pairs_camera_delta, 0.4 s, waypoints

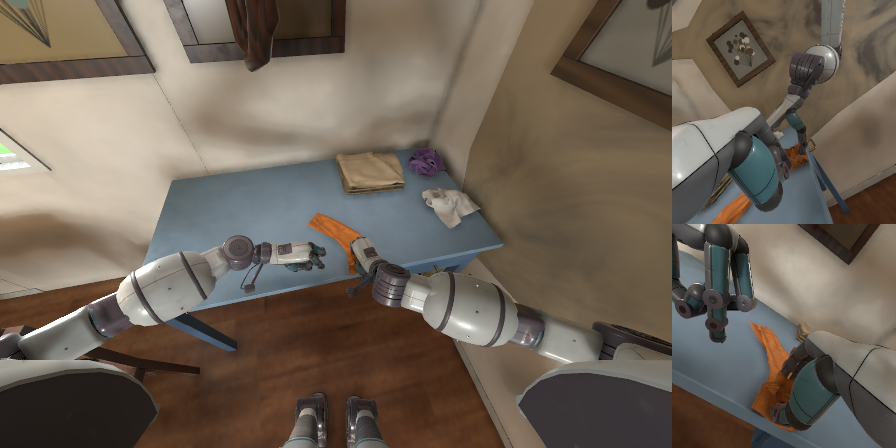R 79 127 795, -6 37 93, -19 -92 35, 44, tips 21 25 153, 30 89 155, 6 89 154. L -54 134 740, 56 41 72, -80 49 35, 0, tips 30 -55 100, 26 -60 154, 8 -55 93. Base. Head 0 52. Camera 1541, 0 -61 -79

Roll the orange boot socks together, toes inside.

R: position x=+2 y=+8 z=-8 rotation rx=+12.4 ry=-2.3 rz=+1.2 grip=-11 thumb thumb_x=+0 thumb_y=+5 thumb_z=+0 index index_x=+0 index_y=-7 index_z=+0 middle middle_x=+0 middle_y=-6 middle_z=+0 | L: position x=+0 y=+0 z=-1 rotation rx=+0.1 ry=+0.0 rz=+0.0 thumb thumb_x=+0 thumb_y=+0 thumb_z=+0 index index_x=+0 index_y=+1 index_z=+0 middle middle_x=+0 middle_y=+0 middle_z=+0 | base forward=+0 left=+0 turn_left=+0.0 | head pan=+0.1 tilt=+0.0
